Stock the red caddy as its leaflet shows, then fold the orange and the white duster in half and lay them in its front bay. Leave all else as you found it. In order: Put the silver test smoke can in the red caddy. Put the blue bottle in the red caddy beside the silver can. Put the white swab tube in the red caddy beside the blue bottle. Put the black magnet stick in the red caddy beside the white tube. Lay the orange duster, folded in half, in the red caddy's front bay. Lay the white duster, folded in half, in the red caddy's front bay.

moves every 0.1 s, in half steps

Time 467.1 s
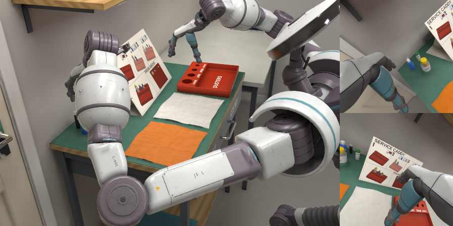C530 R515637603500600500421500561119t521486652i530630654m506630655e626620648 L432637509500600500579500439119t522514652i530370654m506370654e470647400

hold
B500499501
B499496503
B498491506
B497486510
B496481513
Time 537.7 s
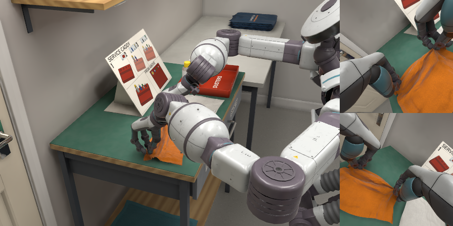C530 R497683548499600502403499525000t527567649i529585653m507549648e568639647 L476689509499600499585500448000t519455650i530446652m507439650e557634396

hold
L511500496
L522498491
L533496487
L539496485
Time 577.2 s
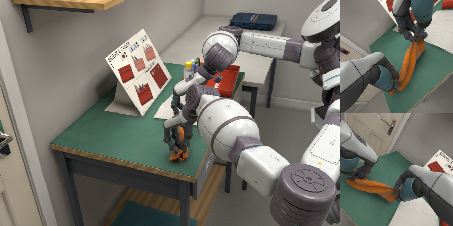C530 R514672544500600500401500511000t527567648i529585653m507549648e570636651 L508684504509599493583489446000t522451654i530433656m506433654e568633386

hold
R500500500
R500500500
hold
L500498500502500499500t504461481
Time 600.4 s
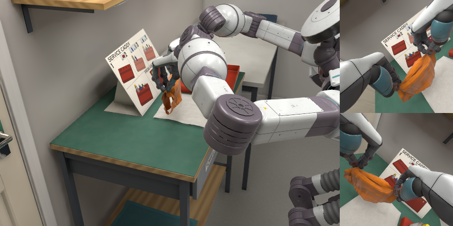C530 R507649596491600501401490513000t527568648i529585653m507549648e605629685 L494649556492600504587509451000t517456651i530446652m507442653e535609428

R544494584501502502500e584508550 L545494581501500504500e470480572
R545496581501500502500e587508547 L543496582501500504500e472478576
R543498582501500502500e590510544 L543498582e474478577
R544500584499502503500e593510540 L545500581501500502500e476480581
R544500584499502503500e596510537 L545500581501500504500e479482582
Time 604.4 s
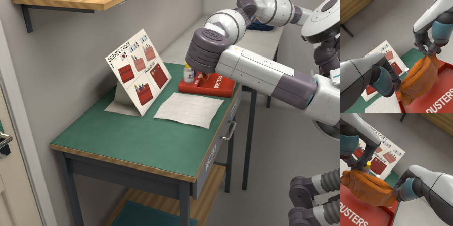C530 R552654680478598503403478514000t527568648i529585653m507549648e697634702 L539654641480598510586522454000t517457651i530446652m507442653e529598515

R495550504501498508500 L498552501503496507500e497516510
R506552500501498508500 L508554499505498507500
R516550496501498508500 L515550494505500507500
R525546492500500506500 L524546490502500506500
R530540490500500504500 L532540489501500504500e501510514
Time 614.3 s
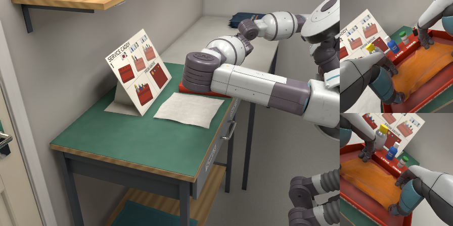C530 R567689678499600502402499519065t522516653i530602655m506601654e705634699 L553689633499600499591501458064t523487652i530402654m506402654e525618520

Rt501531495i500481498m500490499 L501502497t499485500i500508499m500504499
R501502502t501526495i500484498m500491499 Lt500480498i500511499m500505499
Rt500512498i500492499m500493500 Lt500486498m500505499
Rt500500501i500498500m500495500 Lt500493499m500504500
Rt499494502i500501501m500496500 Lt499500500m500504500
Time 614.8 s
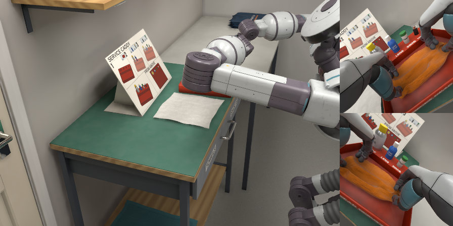C530 R567689679499600502402499519021t523545650i530584653m506589653e706634699 L553689633499600498591501458037t522469651i530413654m506408653e525618521

Rt499494502 Lt499502501
Rt499494502i500501501m500498501
Rt499495502 Lt500503501i500499501m500501501
Ri500501501
Rm500499500
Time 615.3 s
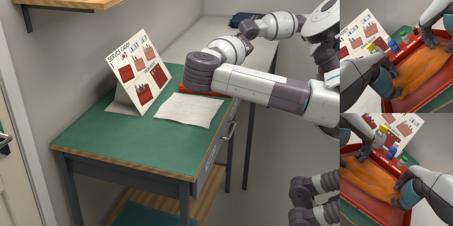C530 R567689679499600502402499519026t522539652i530585654m506586654e706634699 L553689633498600498591501458037t522470652i530413654m506411654e525618521

Rt500497501 Li500501500m500501500
hold
hold
hold
R502502499501500502500 L502500499501500502500
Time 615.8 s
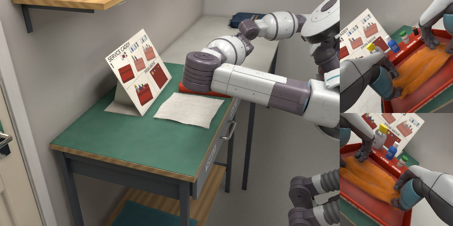C530 R567689679499600502402499519029t521536653i530586655m506585654e706634699 L553689633498600498591501458037t522470652i530413654m506412654e525618520

R504500499501500504500t500499500 L504498500501500504500
R506498498500500506500 L506498500504500505500t499502501
R508498499500500506500 L508498499505500507500
R508494499500500506500 L507496497503500507500
R506490498500500506500t500493500i500501500m500502500 L507490497t500503500i500497500m500499500
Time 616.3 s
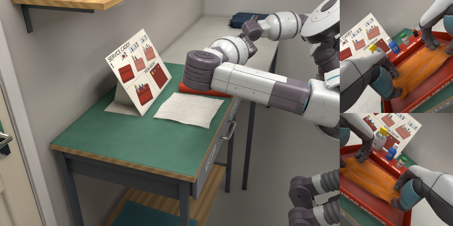C530 R569688678494600503402494519030t521535653i530586655m506585654e710632698 L555688632493600501591507458038t521472653i530414654m506412654e525617521

R504480499t500490500i500505500m500506500 L504480499501500504500t500507500i500493500m500495500
R502466499t500488500i500508500m500509500 L502466499t500509500i500490500m500492500e503474497
R499444498t500488500i500510500m500510500e498498501 L497444499500500500500t500508500i500491500m500491500e505462491
R493426494i500508500m500508500e485504506 L493424494e506456483
R485420478499500498500m500504500 L483420479499500496500e499462464
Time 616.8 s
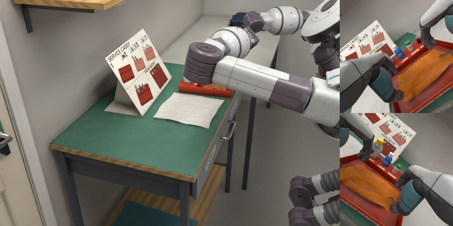C530 R568675677493600502402492519058t521519653i530597655m506598654e710632698 L554675632492600502591507458059t521482653i530402654m506402654e526610519

R475424458499500496500 L474424461499502496500e492468443
R462438437498500494500 L464436441500504496500e487474419
R455450423498500494500 L456450427500504496500e484482401
R448470413499502496500 L448470417500504494500e484494388
R444486408500502496500 L442486413499504496500
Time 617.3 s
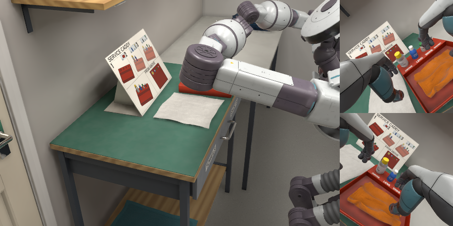C530 R558662659496600501402496520060t521518653i530598655m506598654e689636703 L543662614497600502589504456060t521482653i530402654m506401654e523604498

R441500405501502497500 L435498412497504499500
R438508404501504497500 L432510411497506499500e494524388
R438512404 L433514412497506499500e499522384
R438512404499502498500 L435512412499504498500e506522384
R440512403499504498500 L435512412499504498500e512524388
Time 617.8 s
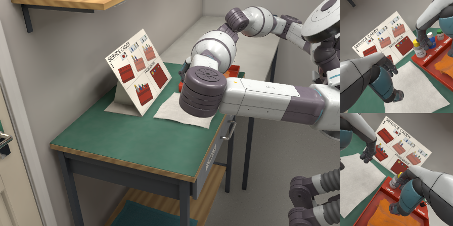C530 R542664634498600501403498522060t521518653i530598655m506598654e655641704 L526664591497600500587502451060t521482653i530402654m506401654e522609468

R441510405502504499500e367508473 L435512412497504499500e515524391
R442510409502502499500e375504466 L436512414497506499500e520524399
R445510416502502499500e386504463 L441510422e522522409
R459508434e415504469 L455506440499504498500e518516431
R472506457500502500500 L471504460
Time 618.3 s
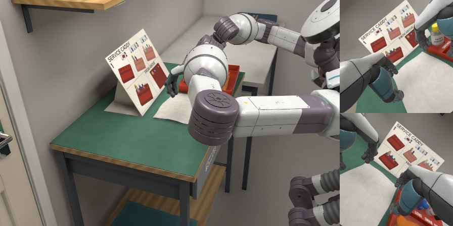C530 R528666613499600502403499525060t521518653i530598655m506598654e624642695 L511666572499600499585501448060t521482653i530402654m506401654e527615443

R486502480 L486502482
hold
hold
hold
R501514502t500499500i500501500m500501500 L500512500t500501500i500499500
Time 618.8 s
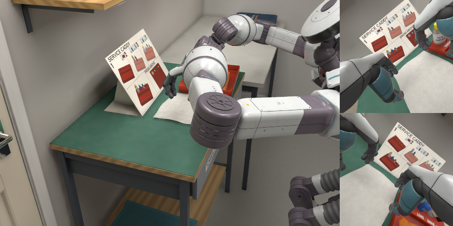C530 R527666612499600502403499525060t521518653i530598655m506598654e620642694 L511667571499600499585501448060t521482653i530402654m506401654e528616441

R501530502t500498500i500502500m500502500 L500530500t500502500i500498500m500498500
R501552502 L500552500
R499568503 L498568501m500499500e496530500
R501576502e517530504 L498576501e496532500
R501574502e516526502 L500572500e496534501
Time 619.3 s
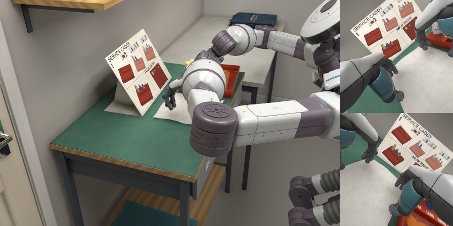C530 R527682612499600502403499525063t521516653i530600655m506600654e623649695 L510682571499600499585500448063t521484653i530400654m506400654e527623441

R500554500 L500556500e497526503
R502544499 L502544499
R498526501 L500526500
R500520500 L500518500
L500510500
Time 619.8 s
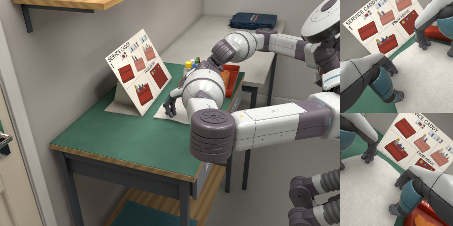C530 R527690612499600502403499525063t521517653i530600655m506600654e625654695 L510690571499600499585501448063t521484653i530400654m506400654e526628441

L500504500
Rt501499501
Rt501498501
Rt501502501i500498500m500499500 Lt500498500i500502500m500502500
Rt501505500i500495500m500495500 Lt500495500i500505500m500505500
Ri500495500
Ri500495500m500495500 Li500505500m500505500
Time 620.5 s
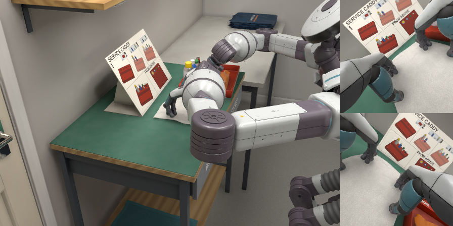C530 R528690612500600502403499525057t521518653i530596655m506596654e625653695 L511690571499600499585501448058t521482653i530402654m506404654e526628441

Rt501505500i500495500m500495500 Lt501495500i500505500m500505500
Ri500495500m500495500 Li500505500m500505500
Ri500495500m500495500 Li500505500m500505500
Rt501506500i500495500m500495500 Lt500495500i500505500m500505500
Ri500495500m500495500 Li500505500m500505500
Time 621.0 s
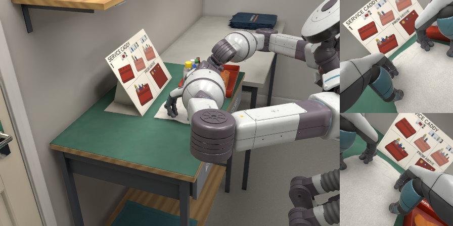C530 R528690612500600502403499525049t521519654i530588655m506588654e625653695 L511690571499600499585501448049t521480653i530408655m506411654e526628441

Rt501507500i500494500m500495500 Lt500495500i500505500m500505500
Ri500494500m500496501 Lt500494500i500505500m500505500
Rt500507500i500494500m500496501 Li500505500m500505500
Rt501508500i500494500m500495500 Lt501493500i500505500m500505500
R497506503t501509499i500494499m500494499 Lt501493500i500505500m500505500
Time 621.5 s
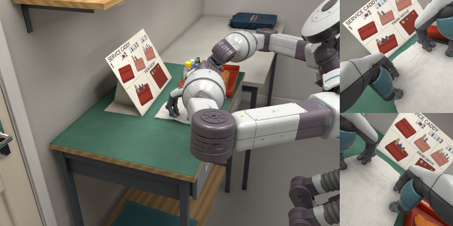C530 R528690612500600501403499525038t521522654i530580655m506581655e625653695 L511690570499600499585500447039t521477654i530415655m506419655e526628441

Rt501510499i500494499m500494499 Lt501492500i500505500m500505500
Rt500510499i500494500m500495500 Lt500491499i500505500m500505500
Rm500495500 Lt500491499i500506500m500505500
Rt500509499i500496500m500495500 Lt500491499i500506500m500505500
Rt500509499i500494500m500495500 Lt500493500i500506500m500505500
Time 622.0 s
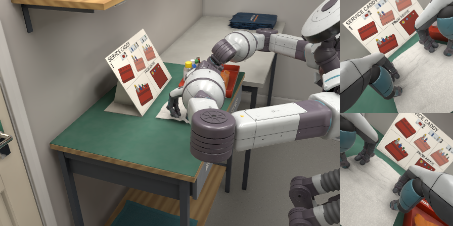C530 R528690612500600501403500525025t521527654i530572655m506573654e625653695 L511690571499600499585501448023t521468653i530422655m506427655e526628441

Rt500510499m500495500 Lt500494500i500507500m500505500
Ri500494500m500495500 Lt500495500i500508499m500505500
Rt500506500i500493500m500495500 Lt500494500i500509499m500505500
Rt500505500i500493499m500495500 Lt500494500i500503499m500505500
R502506499t500505500i500498499m500495500 Lt500494500m500506500
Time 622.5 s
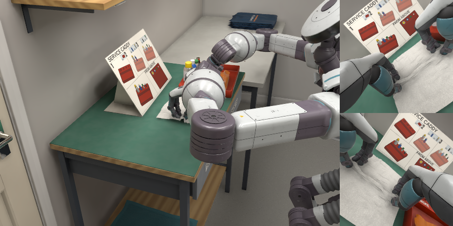C530 R527690612499600502403499525008t521537653i530566656m506566655e625654695 L510690571498600499585501448009t521461653i530427656m506434655e526628441

Rt500506500m500495500 Lt500494500m500505500
Rt500506500 Lt500494500i500502499
Rt500507500 Lt500493499
Rt500508500 Lt500492499
Rt500509499 Lt500492499
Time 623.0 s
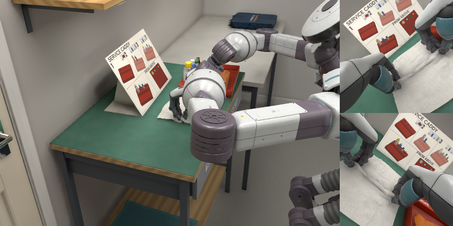C530 R528690612499600502403499525000t521542654i530565655m506561655e625654695 L511690570499600499585501447001t521455654i530429655m506438655e526628441

Rt500510499 Lt500495499
Rt501511499 Lt502484495i500510497m500506497
Rt501512498 Lt503470488i499519493m501511494
Rt501515495i500495498m500497498 Lt505462481i499524489m501515491
Rt503528489i499485494m501492495
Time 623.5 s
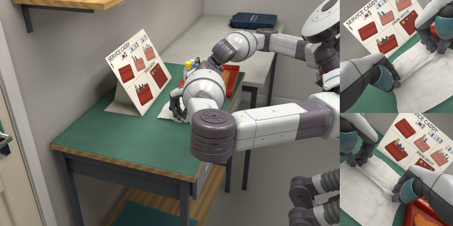C530 R528690612500600502403499525000t521546655i530565655m506561655e625653695 L511690571498600499585501447000t522450653i529432654m506439655e526628441

Rt505541481i499476489m501488493 Lm500514492
Rt506544479i499475488m502487492 L498506501500500500500
Rm502488493
Rm503490494
Lm503510494
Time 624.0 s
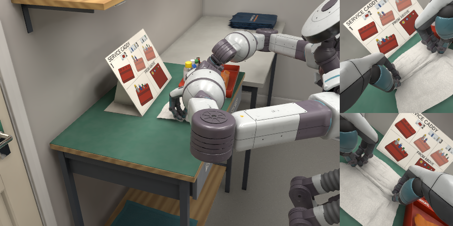C530 R528690612499600502403499525000t521548654i529563654m504558653e625654695 L511690570498600499585501447000t524448652i532432654m504442653e526628441

hold
hold
R496494501 L498494501
R496482501 L498480501
R499466503t506542480 L498464501
R503456501 L500456500
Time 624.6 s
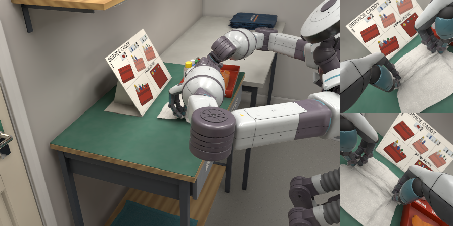C530 R527687612499600502403499525000t521549654i529563654m504558653e624652695 L510687571498600499585501447000t524448652i532432654m504442653e526626441

R502456499e494476500 L502456499e502474499
R500468500 L502468499e503476497
R498484501 L500484500
R498494501
hold
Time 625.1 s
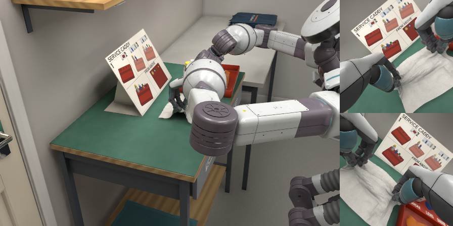C530 R527680612499600502403499525000t521549654i529563654m504558653e623649695 L510680571498600499585501448000t524447652i532432654m504442653e527622441

L500500500
hold
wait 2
R500500500 L500498500
R502490499 L500490500
R502476499 L502476499
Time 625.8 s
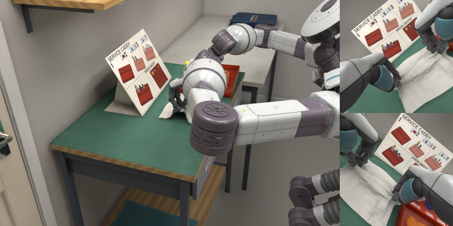C530 R527679612499600502403499525000t521549654i529563654m504558653e623648695 L510679571498600499585501448000t524447652i532432654m504442653e527622441

R504456499 L504458499
R504442500 L504442499
R504430500 L504430499
R504424499e488460496 L504424499e509456501
R505420502e490456497 L507420502e508452503
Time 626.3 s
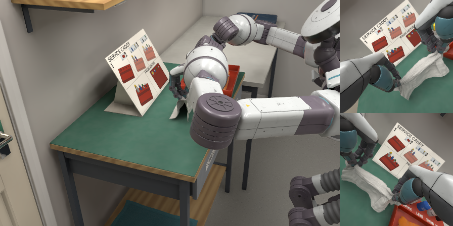C530 R528666612499600502403499525000t521549654i529563654m504558653e621642694 L511666570498600499585501448000t524447652i532432654m504442653e528615440

R510422509e498460501 L509420507e504456511
R515432526501500502500e516470509 L516432524501500502500e498462527
R518444545 L520444544501498504500e493464542
R526466565500498504500 L528466564501498504500e486470568
R530484581500498506500 L533484577502496506500e482476580
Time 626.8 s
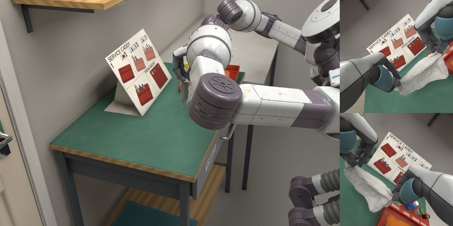C530 R532648618498600502403497525000t521549654i529563654m504558653e628635697 L515648576497600500585503448000t524447652i532432654m504442653e527605449

R533500588501498508500 L536498585503496507500e483480586
R531502589501498508500 L536502587505496507500e486480589
R531506589501498508500 L536504585505496507500e489482592
R531504589500498506500 L536504585505496507500e492486594
R531506589500498506500 L536506585505496507500e494490595
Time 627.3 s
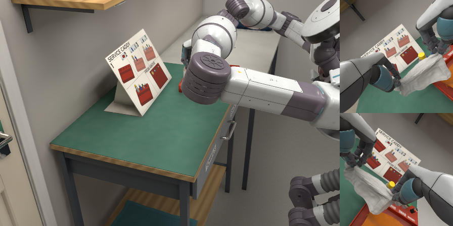C530 R540648643491600503403490523000t521549654i529563654m504558653e656637704 L525648601491600503587510452000t524447652i532432654m504442653e524600473

R531506589501498508500 L534506586505496507500e500488597
R533506588501498508500 L536506585503496507500e504486597
R533504588501498508500 L536506585503496507500e508488596
R531504589501498508500 L536504585505496507500e510496595
R529504585501498508500 L535504583505496507500e515492591
